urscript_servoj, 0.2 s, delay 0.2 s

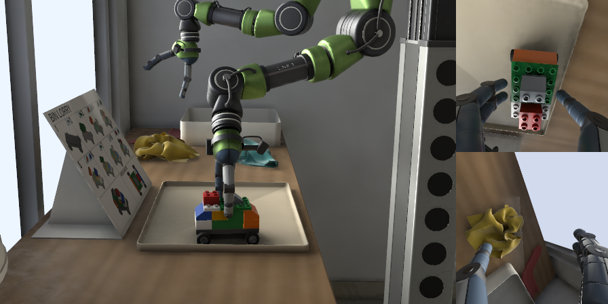R joints 18 17 83 6 -106 -4, 624 -369 254, 58 -5 -81, 78 -25 57, 126, tips 0 -75 146, 12 74 147, -12 74 147. L joints 19 -1 78 -41 -71 -91, 411 406 82, 0 0 -100, -10 100 0, 78, tips 0 48 146, 12 -47 146, -12 -47 147. Torso joints 815. Base. Camera 390 1599 453, 2 -98 -22, -100 -2 1
servoj([0.3214, 0.3031, 1.4523, 0.1079, -1.8441, -0.0674]) # right
rq_move(0) # right
set_thumb([0.000, -0.075, 0.146]) # right
set_index([0.012, 0.074, 0.147]) # right
set_middle([-0.012, 0.074, 0.147]) # right
servoj([0.3300, -0.0217, 1.3603, -0.7207, -1.2411, -1.5929]) # left
rq_move(98) # left
set_thumb([0.000, 0.048, 0.146]) # left
set_index([0.012, -0.047, 0.146]) # left
set_middle([-0.012, -0.047, 0.147]) # left
set_torso([0.815])
set_base([0.000, 0.000, 0.0000])

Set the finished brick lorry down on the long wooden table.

servoj([0.3216, 0.3025, 1.4532, 0.1081, -1.8443, -0.0676]) # right
servoj([0.3302, 0.0076, 1.2423, -0.7429, -1.1743, -1.5291]) # left
rq_move(97) # left
set_thumb([0.000, 0.047, 0.146]) # left
set_index([0.012, -0.047, 0.147]) # left
